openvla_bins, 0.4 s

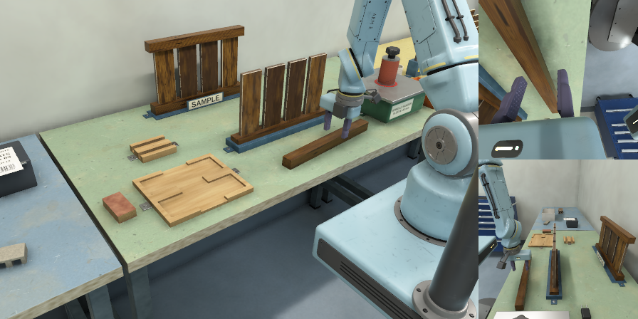R 278 -71 1116, -3 85 53, 66 42 -63, 48. Base. Camera 592, 2 -84 -53

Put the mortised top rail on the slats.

121 132 139 128 129 126 171 128 128 128
